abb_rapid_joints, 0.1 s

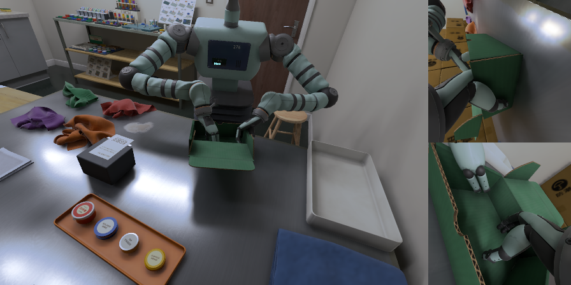R joints 66 45 -65 116 60 -82 80, 480 -41 17, 1 0 -100, 87 50 1, 55, tips 15 5 105, 18 73 106, 3 73 106. L joints 44 53 -52 126 41 -57 -5, 485 92 26, 71 7 -70, -7 100 3, 9, tips 9 -27 104, 18 -49 103, 4 -48 105. Torso joints 191. Base. Camera 1133 -25 509, -80 -1 -59, -6 100 7
T_ROB_R: MoveAbsJ [65.5,44.8,-64.8,116.2,60.2,-82.1,79.9], vmax, fine, tool0;
T_ROB_R: g_MoveTo 55.3;
T_ROB_R: Set_thumb [14.6,5.0,104.9];
T_ROB_R: Set_index [17.8,73.1,105.7];
T_ROB_R: Set_middle [3.4,72.6,105.7];
T_ROB_L: MoveAbsJ [44.2,53.4,-51.6,125.8,41.2,-57.0,-4.9], vmax, fine, tool0;
T_ROB_L: g_MoveTo 8.5;
T_ROB_L: Set_thumb [8.6,-27.2,104.4];
T_ROB_L: Set_index [17.5,-48.6,103.0];
T_ROB_L: Set_middle [3.6,-48.1,105.0];
Set_torso [191.0];
Set_base [0.0,0.0,0.0];

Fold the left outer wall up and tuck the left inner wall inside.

T_ROB_R: MoveAbsJ [65.8,46.4,-65.1,115.7,62.0,-77.0,71.2], vmax, fine, tool0;
T_ROB_R: g_MoveTo 70.1;
T_ROB_R: Set_thumb [14.1,-4.3,103.8];
T_ROB_R: Set_index [17.8,76.4,105.5];
T_ROB_R: Set_middle [3.4,76.7,105.5];
T_ROB_L: MoveAbsJ [42.9,53.5,-51.6,125.1,38.5,-54.2,-6.5], vmax, fine, tool0;
T_ROB_L: g_MoveTo 14.4;
T_ROB_L: Set_thumb [8.6,-23.2,104.4];
T_ROB_L: Set_index [17.5,-53.6,104.0];
T_ROB_L: Set_middle [3.6,-53.6,105.0];
